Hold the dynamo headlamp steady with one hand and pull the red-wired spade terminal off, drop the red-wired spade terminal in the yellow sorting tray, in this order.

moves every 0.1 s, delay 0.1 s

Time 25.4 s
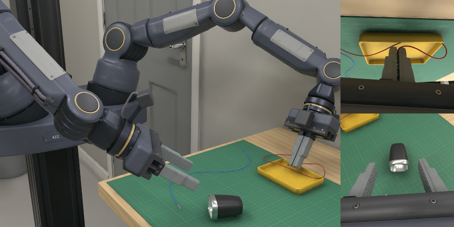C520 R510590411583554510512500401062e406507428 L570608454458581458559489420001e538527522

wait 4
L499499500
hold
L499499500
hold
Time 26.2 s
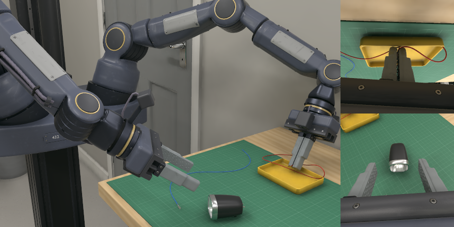C520 R510591411583554510512500401062e406507428 L570608454458581458560489420001e538527522

L499499500
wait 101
L494493499
L489489498
L483492496
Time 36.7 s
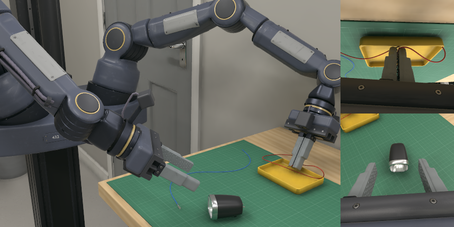C520 R511591411583554510512500401062e406507428 L570608454458581458560489420001e538527522

L481499496
L484505497
L490506498
L494505499
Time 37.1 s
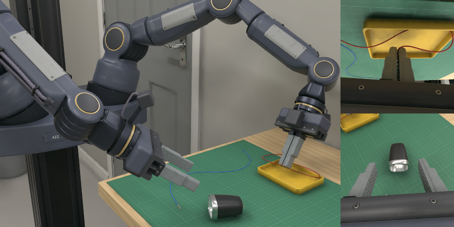C520 R510591411583554510512500401062e406507428 L564606452458581458560489420001e536521523

L497501500
hold
hold
L499499501500500500523
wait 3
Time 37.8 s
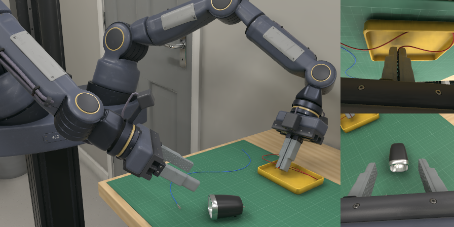C520 R510591411583554510512500401062e406507428 L562608452458580458560489420001e536522522

hold
hold
L500495501
L502489503
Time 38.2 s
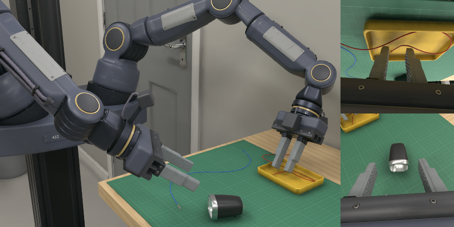C520 R510591411583554510512500401062e406507428 L562608452458580458560489420024e536522522

L504479506
L506470508
L508465509
L509462510
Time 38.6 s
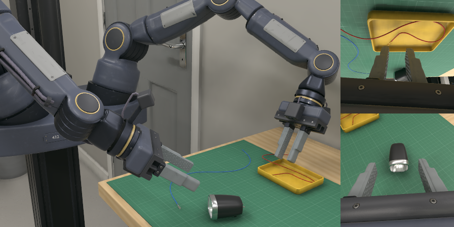C520 R510591411583554510512500401062e406507428 L563603453458580458560489420024e535518524

L509464510
L507471509
L505480506
L501490503
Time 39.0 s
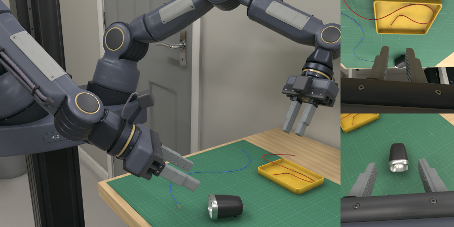C520 R510591411583554510512500401062e406507428 L567588457458581458560489420024e533513527

hold
hold
L499499500
hold
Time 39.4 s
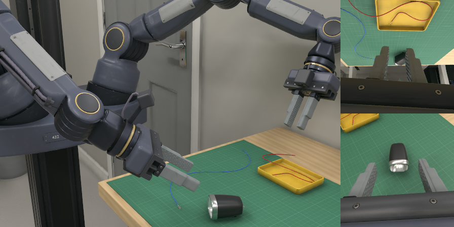C520 R510591411583554510512500401062e406507428 L568585458458581458560489420024e533512528

hold
hold
hold
hold
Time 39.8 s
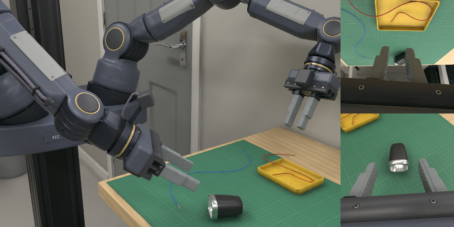C520 R510591411583554510512500401062e406507428 L568585458458580458560489420024e533512528

hold
hold
hold
hold
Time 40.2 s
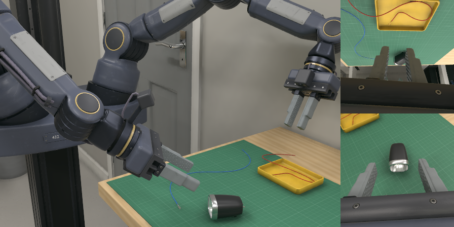C520 R510591411583554510512500401062e406507428 L568585458458580458560489420024e533512528

done
